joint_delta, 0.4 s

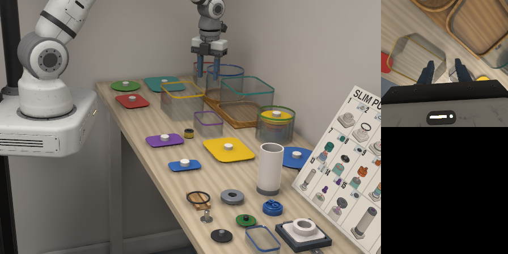R joints -34 33 99 0 48 -31, 515 306 144, 0 -1 -100, 91 -41 0, 44. Torso joints 564. Base. Camera 491 -1417 671, -1 92 -38, 100 3 4

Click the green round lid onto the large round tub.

R397488546502466576500 B500500500
